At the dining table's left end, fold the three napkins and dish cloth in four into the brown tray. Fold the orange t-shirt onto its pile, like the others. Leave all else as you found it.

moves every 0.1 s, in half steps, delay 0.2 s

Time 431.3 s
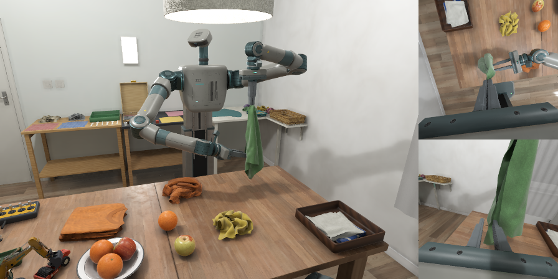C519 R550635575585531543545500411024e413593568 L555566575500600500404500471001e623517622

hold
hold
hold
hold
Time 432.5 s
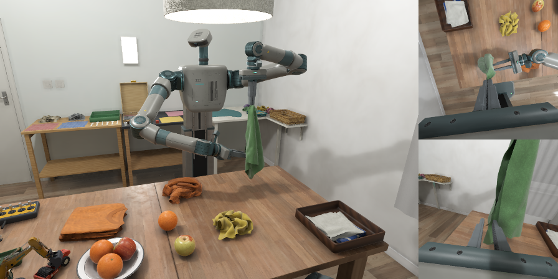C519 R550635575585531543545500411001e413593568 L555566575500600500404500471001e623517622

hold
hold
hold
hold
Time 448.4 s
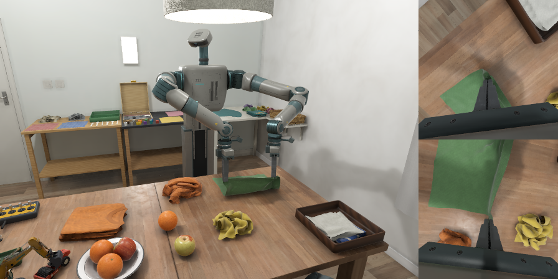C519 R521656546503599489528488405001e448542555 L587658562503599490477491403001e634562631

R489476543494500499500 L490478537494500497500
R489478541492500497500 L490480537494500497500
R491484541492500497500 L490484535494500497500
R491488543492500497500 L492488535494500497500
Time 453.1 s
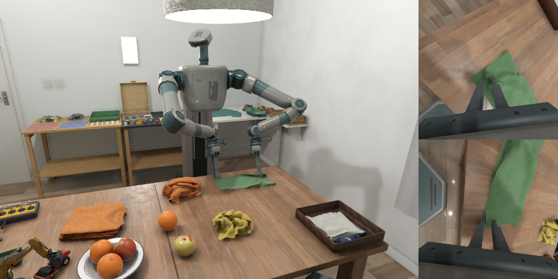C519 R512679595512590458526456414019e454583563 L579678603511594466480469407036e643584658

R498498502516498504500 L502496500525486513500
R496500504520500504500 L506502501525482513500e498480478
R496502504523500507504 L506510501525480511500
R496504504525500507500 L508512499525478511500
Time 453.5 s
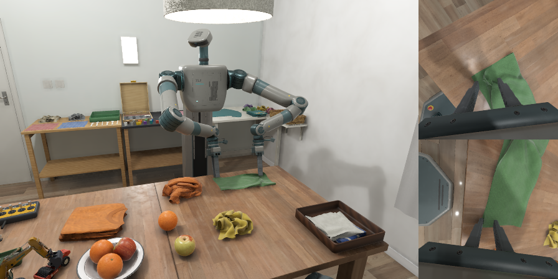C519 R512679594510594468528467410029e451580561 L579678603505599484491485402054e643581655

R494506503525500507500 L508514503525480509497
R491506507523500507500 L507508507517486506500
R493502511519500506500 L502504514
R492500515515500506500 L498500522
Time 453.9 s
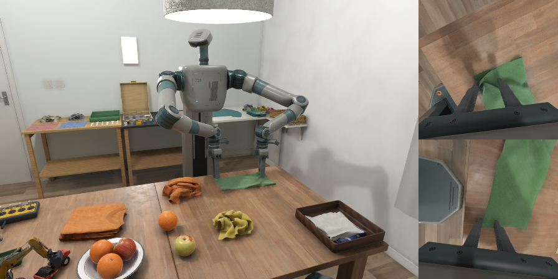C519 R511680595505598483529482406033e448577560 L581680603501600499504499400051e642580652

R490500519514500504500 L495500530500500500497
R488500521514500504500 L494498534
R486500521514500504500e492492497 L494498536
R488500521512500503500 L494498538500502500497
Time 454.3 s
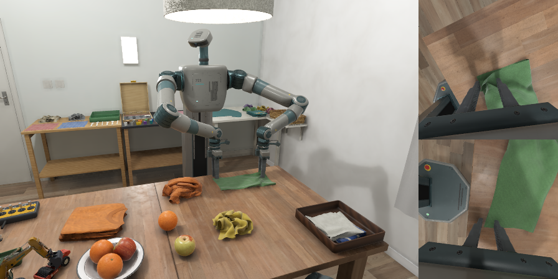C519 R510680598503600492529492405033e446576559 L581680607501600500505500400048e643580654

R487500523 L494500540
R487500525504500502500 L493500542500504500500
R487500527 L495500544500506500500e508496517
R487500525502500500500 L495498544500506500500
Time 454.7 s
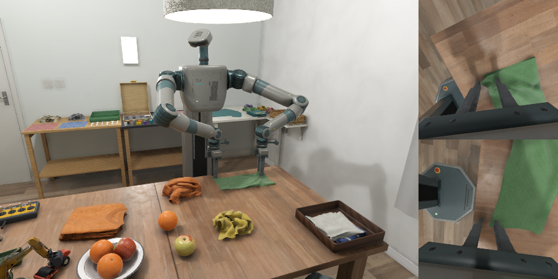C519 R508681602501600497529497404033e446575559 L580681613500600500503500400045e644580658

R487500523504500500500 L496498540500506500497
R488498519 L494498532500506500500
R490496513502500500506 L495496524500508500504
R492486503502500500500 L497486512500514500500
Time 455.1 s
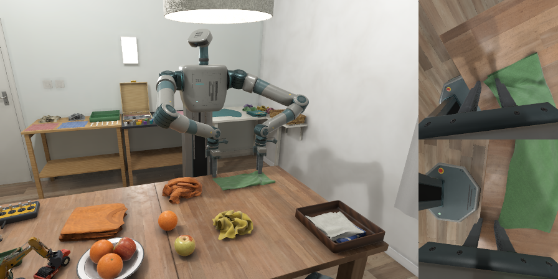C519 R506681605500600499529499404033e445577559 L580681620500600500500500400042e646580661

R492474495502500500510 L498472502500522500504
R494450485 L499450494500528500500
R495430477500500500505 L501430490500532498500
R496412467e484422480 L502412484500532498500e512444485
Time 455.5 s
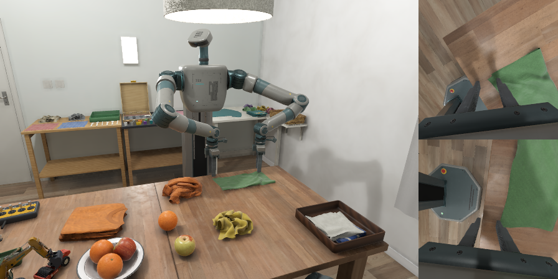C519 R506678605500600500529500404045e444574558 L580678621500600499490499400047e647577662

R498408466e484416482 L502406480502530500500
R499432474 L502432484502522500500
L501464492502512500503
hold
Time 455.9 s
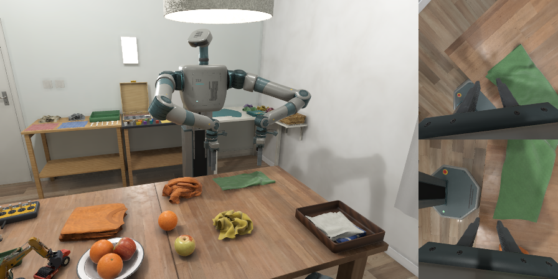C519 R505663600500600500529500404050e441561555 L580663618500600500472500404047e649568660

hold
R498498502
hold
hold
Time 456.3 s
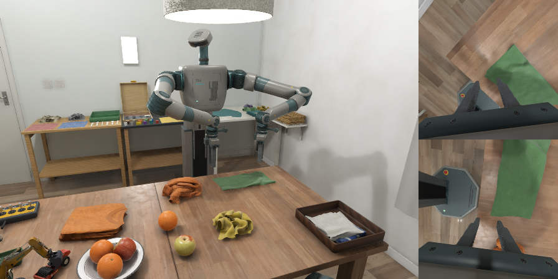C519 R505661599500600500529500404050e441560555 L581661618500600500468500405050e649567660

R513498475500484498500 L492498499498506498500
R528498449502470498500 L488498497496514496500
R540498432502460496500 L484500496496520496500
R544498431504456496500 L485500494496522496500
R546498435504454496500 L481500494498522496500
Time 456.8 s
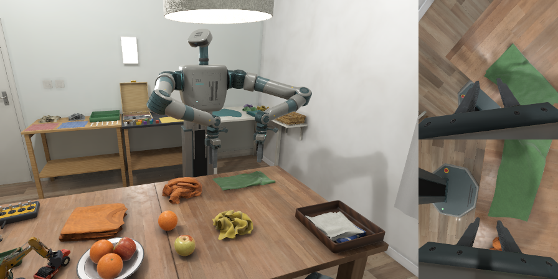C519 R508661594501600501539500408050e441556555 L579661617502600499464500407050e648568658

R547498439502456496503 L479500494498524496500
R546498447502456496500 L477500491496524496500
R548498451503456494500 L475502491496522496500
R547498455503454494500 L473502491496522496500
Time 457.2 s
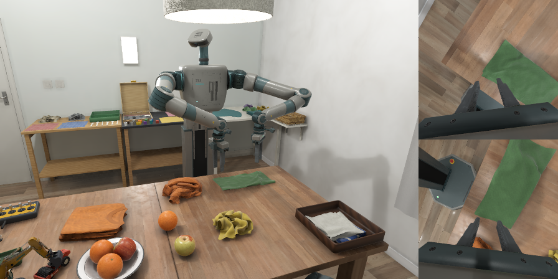C519 R517661582502600504563502422053e445553555 L577661616504600497451499413050e646569653

R547498461502454496500e532496504 L473502491498522496503
R548498467502456496500 L471502491498522496500
R547496473502456496500 L471502489496522496500
R546498481504456496500 L469504488496522496500e476504459
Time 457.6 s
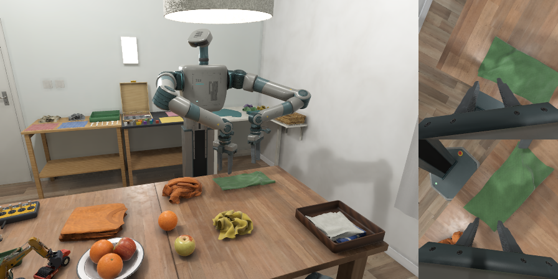C519 R526661573503600507584502445053e451553555 L572662614506600495438500421053e643571648

R544498487504454496500 L467504488496522496500
R543498497502454496500 L467504486496522496500
R542498503503456494500 L465504486496524496500
R541504509502456496500 L465508488498524498500
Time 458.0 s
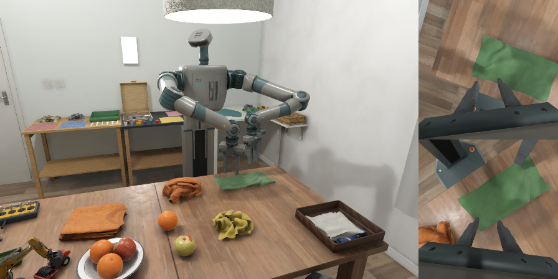C519 R534661570502599510594502467053e457555557 L567663612507599492429500429053e639572641

R541510513500458498500e551516516 L461512488500526498500
R545520515500458500500e560522521 L460518483500528500500
R548528518500458500500e564528525 L456524483500528500500
R552538520500458500500 L452530480500528500500
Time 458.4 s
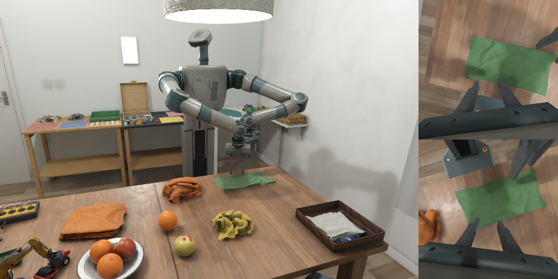C519 R541662571501599512600500493053e466558559 L561665609508599490419500441053e634574634

R554542518498458498500 L450534480500528500500
R556548520498458498500 L448536478500528500500
R554546518498460498500 L450536478500528500500e458518461
R539534514500472500500 L463524486e471510473
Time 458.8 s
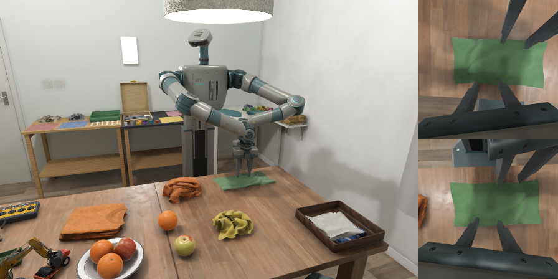C519 R551669574497599512598500519053e478565565 L553671606506599489410500456053e627578628

L480512496498510500500
hold
hold
L498498500500500500500
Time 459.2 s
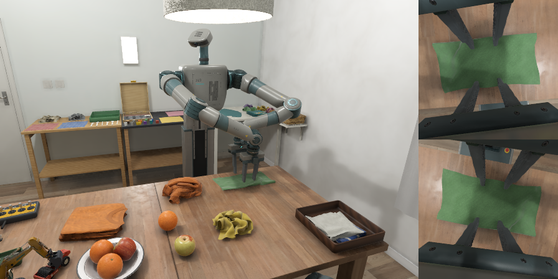C519 R557675576495599512594500534053e484569569 L548675603505599488406500466053e623579624

L498498500
R498498502
hold
R498508502 L498508502
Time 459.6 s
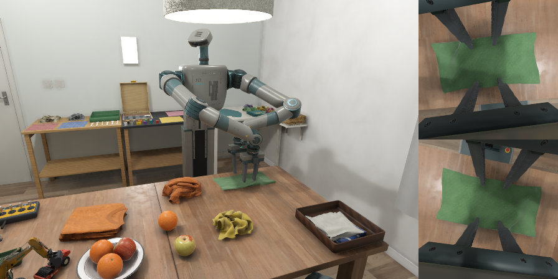C519 R557675576495599512594500534053e484569569 L547675603505599488406500466053e623579624

R498518502 L498518502
R498526502 L500526502
R498526502498500498500 L500526502500500502500
R498522502 L500520502
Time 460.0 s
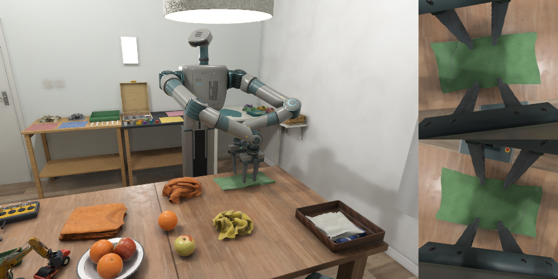C519 R557677576495599512594500534053e484571570 L547677603505599488406500466053e622581625

R498516500 L498516502
R498510502 L498510502
R498508502 L498510502
hold
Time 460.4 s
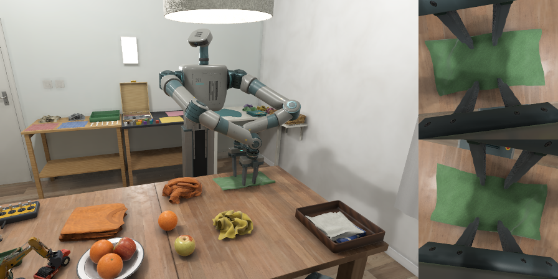C519 R557681576496599511594500534053e484574570 L548681604504599488406499466053e622583626

hold
R498502500500500500490 L498502500500500500490
R498502500500500500490 L498502500500500500490
R498500502500500500497 L498502500500500500497
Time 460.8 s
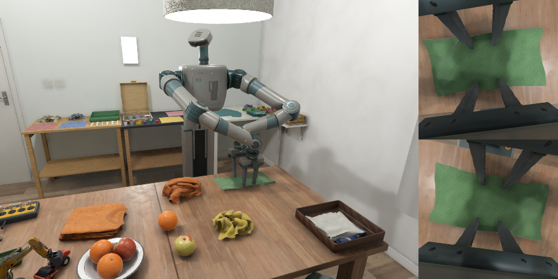C519 R557682576496599511594500534053e484574571 L548681604504599488406499466053e622583626

R498500502
hold
hold
R498500502500500500490 L498502500500500498490
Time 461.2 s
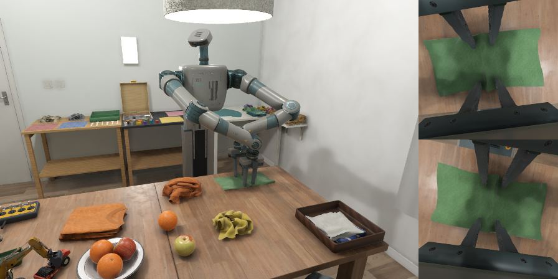C519 R557682576496599511594500534040e484575571 L548682604504599489406499466040e622583626

R498500502500500500490 L498502500500500498490
R498500502500500500496 L500502502500500500496
hold
L500502502
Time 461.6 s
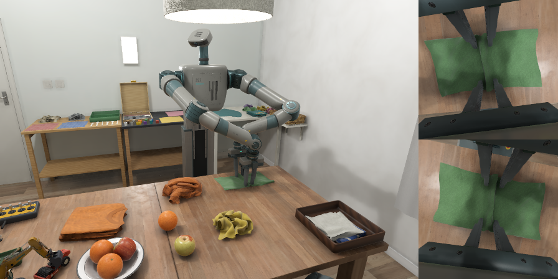C519 R557682576496599511594500534026e485575571 L547681603504599489406500466027e622583626

hold
hold
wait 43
R498500502500500500490 L500502502500500498490
R498500502500500500490 L500502502500500498490
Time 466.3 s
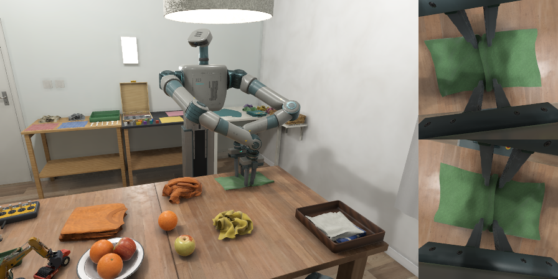C519 R557682576496599511594500534026e485574571 L547682603503599489406499466022e622583626

R498502502500500500490 L500504502500500500495
R498502502502500500496 L500504502500500500500
hold
hold
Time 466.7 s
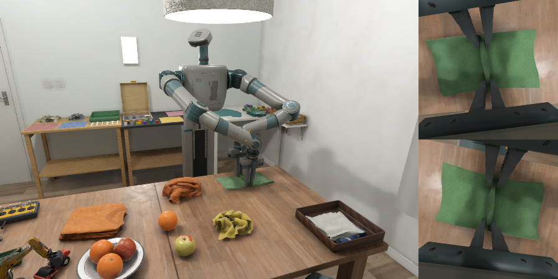C519 R558682576496599511594500534017e485575571 L547682603503599489406499466013e622583626

hold
R498502500500500500497
hold
hold
R498502502500500500494 L500502502500500498494
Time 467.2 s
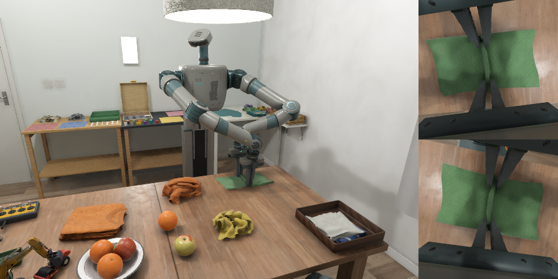C519 R558682576496599511594500534011e485575571 L547682603503599489406499466013e622583626

R498500502500500500494 L500502502500500498494
L498502502500500500495
R498500500 L498502502500500500495
hold
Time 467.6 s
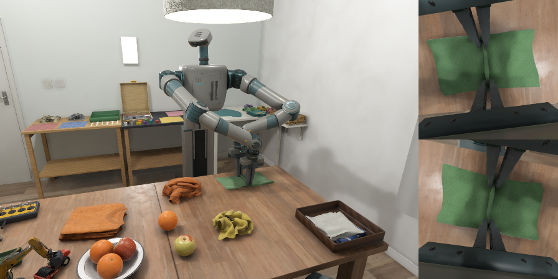C519 R557682576496599512594500534008e485575571 L547681603504599488406500466007e622583626

hold
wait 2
R498494500e502490498 L500498502
R498488500e500488496 L500492504e499490494
R498482500498500498500 L500484504
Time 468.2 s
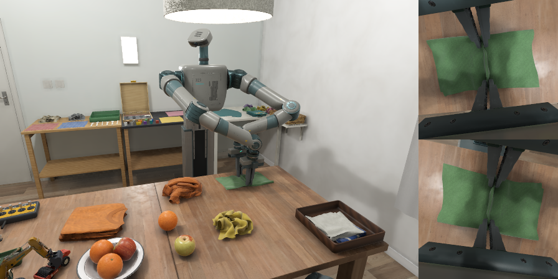C519 R557681576496599512594500534008e485574571 L547681603504599488406499466007e622583626

R498476502 L500478504500500498500
R498470500 L498474504
R498466500 L498470502
R498464500 L498466500
